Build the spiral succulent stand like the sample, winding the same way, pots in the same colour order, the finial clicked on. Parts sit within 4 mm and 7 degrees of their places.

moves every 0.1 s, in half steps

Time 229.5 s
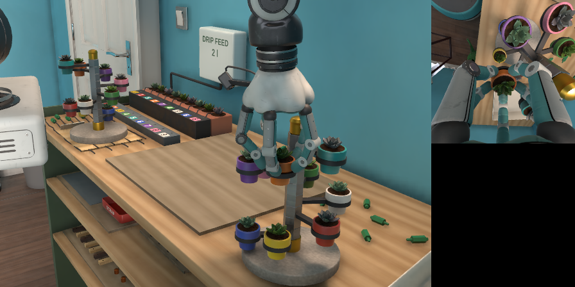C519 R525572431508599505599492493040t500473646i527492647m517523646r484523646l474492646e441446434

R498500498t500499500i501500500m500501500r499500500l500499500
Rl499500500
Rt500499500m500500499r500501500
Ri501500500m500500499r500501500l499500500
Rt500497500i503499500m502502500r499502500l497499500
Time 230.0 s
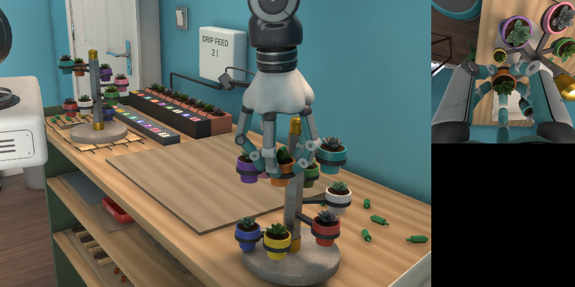C519 R525573431508600505599492493044t500471647i528491647m518525647r482524647l472491647e441446434

R498486498
R498464498t500494500i505498500m503504500r497505500l494498500
R494436492t500495500i505498500m503504500r497504500
R489408481t500496500
R487402475
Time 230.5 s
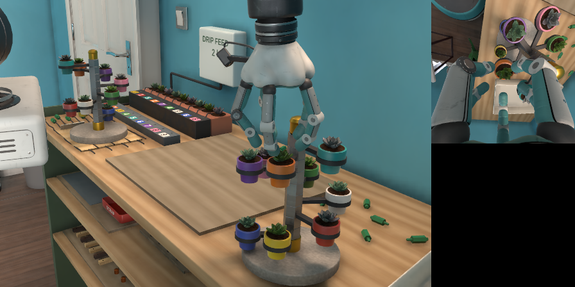C519 R524563429508599505599492493055t500464647i534489647m521529646r480529647l466489647e433442434

R487416475r499501500
R491446480
R495476486
R498494492
hold
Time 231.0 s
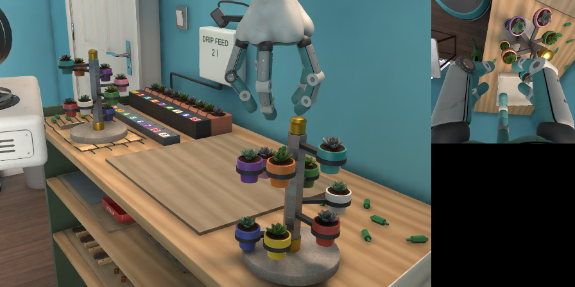C519 R522547424508599505599492493058t500463647i535489647m522530647r478530647l465489647e426440434

hold
hold
hold
hold
hold
